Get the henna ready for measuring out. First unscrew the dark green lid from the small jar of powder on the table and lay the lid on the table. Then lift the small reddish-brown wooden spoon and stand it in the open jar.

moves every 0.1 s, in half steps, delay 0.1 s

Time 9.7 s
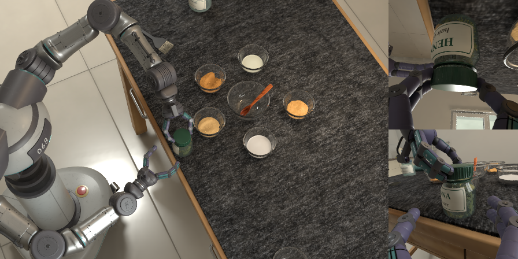C563 R473896432562500578578500438069t500459596i508540597m492540597e402888366 L483888444528573437592500540040t500527596i508476597m492475597e434845511

Lt500501500i500499500m500499500
hold
Li500499500m500499500
Lt500501500
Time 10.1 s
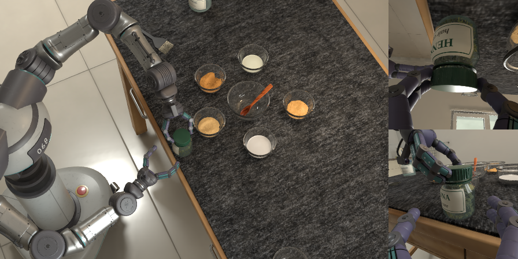C563 R473896432562500578578500438069t500459596i508540597m492540597e402888366 L483888444528573437592500540044t500529596i508474597m492473597e434845511

Lt500503500i500497500m500497500
Lt500506500i500493500m500493500
Lt500505500
Lt500503500m500496500
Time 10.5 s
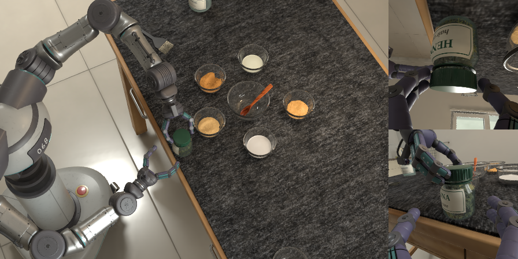C563 R473896432562500578578500438069t500459596i508540597m492540597e402888366 L483888445528573437592500540054t500533596i508469597m492468597e434845511

hold
hold
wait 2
R507500507 L499498499510508499500t500501500i500498500m500499500
R517502515 L500498497523518495500
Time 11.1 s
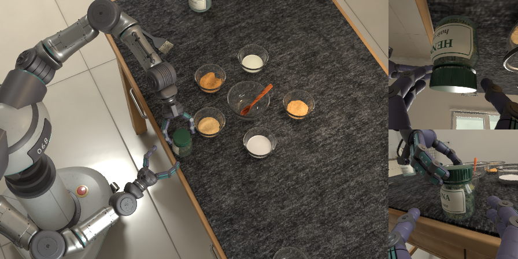C563 R473896432562500578578500438069t500459596i508540597m492540597e402888366 L483888444527575439592498538056t500534596i508467597m492466597e434845511

R529506525499500499500 L502498496538534491500
R537508534 L502496493551546490500m500499500
R540506539 L500496492560556493500
R540504542 L500498492562562496500
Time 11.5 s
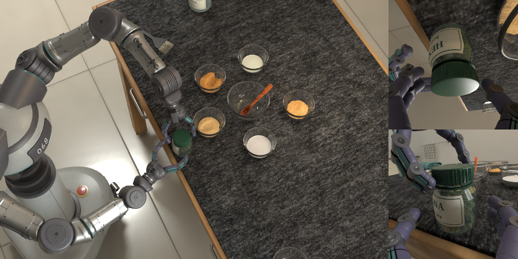C563 R481897439562500578578500438069t500459596i508540597m492540597e408887376 L483888444515591462599485503058t500535596i508466597m492466597e437842499

R534504539 L500498492557564502500
R527502535t500502500i500498500m500498500 L500498492551560507500t500498500i500502500m500501500
R519500523t500506500i500494500m500494500 L499498493538546508500t500496500i500503500m500503500
R510498513t500505500 L499498496524530505500t500490500i500508500m500507500
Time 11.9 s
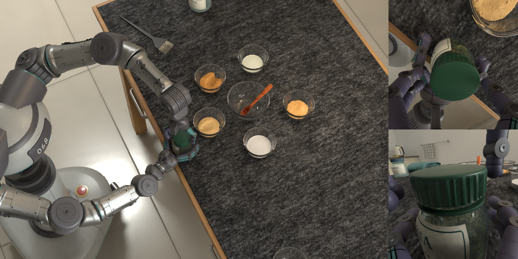C563 R487898447562500578578500438065t500461596i508538596m492538596e412886388 L483888442502600495591496458056t500534596i508467597m492466597e440844480

Ri500494500m500494500 L500498500511514503500t500499500i500502500m500501500
R501500501t500502500i500494500m500494500 Lt500502500i500499500
Ri500494500m500494500 Lt500505500
Rt500502500i500494500m500494500 Lt500503500
